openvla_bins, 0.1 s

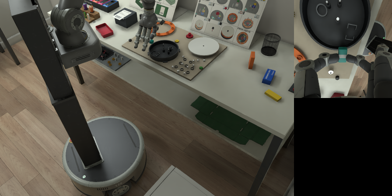R 16 -359 1620, 3 75 67, -59 55 -59, 16, tips 0 -22 158, 30 103 174, 0 18 160, -30 99 175. Base. Camera 1847, -9 -69 -72

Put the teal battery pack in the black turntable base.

135 142 125 127 131 133 3 128 128 128 128 128 128 128 128 128 128 128 128 128 128 128
